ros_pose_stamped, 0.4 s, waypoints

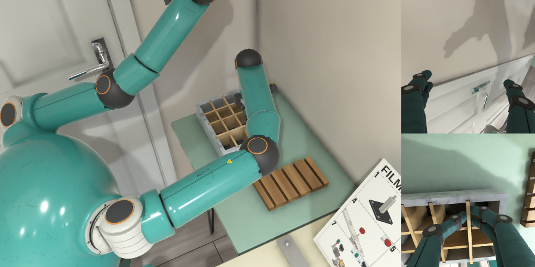R 606 -113 67, -3 -4 -100, -36 -93 5, 0, tips 0 -8 145, 12 9 146, -12 9 146. L 529 102 440, 13 81 -57, -20 -54 -82, 126, tips 0 75 145, 12 -74 147, -12 -74 147. Base. Camera -13 -714 1047, 38 53 -76, 73 -67 -11
right_pose: {position: {x: 0.6056, y: -0.1129, z: 0.0670}, orientation: {x: 0.983, y: -0.182, z: -0.012, w: 0.022}}
right_gripper: {position: 0.0001}
right_thumb: {thumb_x: 0.0000, thumb_y: -0.0083, thumb_z: 0.1449}
right_index: {index_x: 0.0115, index_y: 0.0088, index_z: 0.1461}
right_middle: {middle_x: -0.0115, middle_y: 0.0089, middle_z: 0.1459}
left_pose: {position: {x: 0.5291, y: 0.1025, z: 0.4395}, orientation: {x: -0.877, y: 0.120, z: -0.013, w: 0.466}}
left_gripper: {position: 0.1261}
left_thumb: {thumb_x: 0.0000, thumb_y: 0.0751, thumb_z: 0.1454}
left_index: {index_x: 0.0115, index_y: -0.0741, index_z: 0.1465}
left_middle: {middle_x: -0.0115, middle_y: -0.0741, middle_z: 0.1465}
base: {forward: 0.0000, left: 0.0000, turn_left: 0.000}

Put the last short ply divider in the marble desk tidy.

right_pose: {position: {x: 0.6056, y: -0.1129, z: 0.0593}, orientation: {x: 0.984, y: -0.178, z: -0.007, w: 0.023}}
right_gripper: {position: 0.0000}
right_thumb: {thumb_x: 0.0000, thumb_y: -0.0064, thumb_z: 0.1440}
right_index: {index_x: 0.0115, index_y: 0.0074, index_z: 0.1456}
right_middle: {middle_x: -0.0115, middle_y: 0.0074, middle_z: 0.1454}
left_pose: {position: {x: 0.5291, y: 0.1025, z: 0.4393}, orientation: {x: -0.877, y: 0.120, z: -0.012, w: 0.466}}
base: {forward: -0.0001, left: 0.0001, turn_left: 0.000}
